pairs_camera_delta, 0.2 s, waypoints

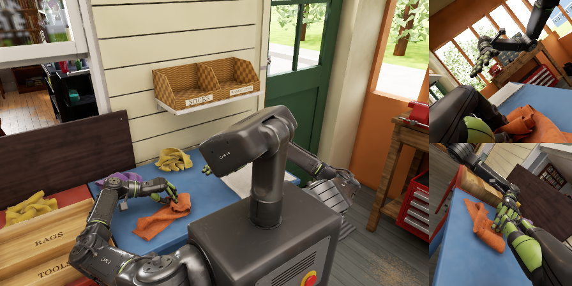R 56 146 1110, -29 88 38, -94 -20 -27, 30, tips 55 104 74, 27 143 96, 4 153 102, -18 145 98, -40 123 86. L -154 216 1098, 60 61 52, -75 65 10, 0, tips 16 -37 125, 22 -53 126, 4 -51 127, -12 -47 122, -28 -49 109. Base. Camera 1536, -2 -89 -46

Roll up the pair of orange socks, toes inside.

R: position x=+0 y=+0 z=+0 grip=+1 index index_x=+0 index_y=+0 index_z=+0 middle middle_x=+0 middle_y=+0 middle_z=+0 ring ring_x=+0 ring_y=+0 ring_z=+0 | L: position x=+4 y=+0 z=+1 rotation rx=-0.1 ry=+0.9 rz=+0.5 grip=-1 thumb thumb_x=+3 thumb_y=-34 thumb_z=-16 index index_x=-4 index_y=+22 index_z=-10 middle middle_x=+1 middle_y=+10 middle_z=-6 ring ring_x=+0 ring_y=+0 ring_z=+0 little little_x=+0 little_y=-1 little_z=+0 | base forward=+0 left=+0 turn_left=+0.0
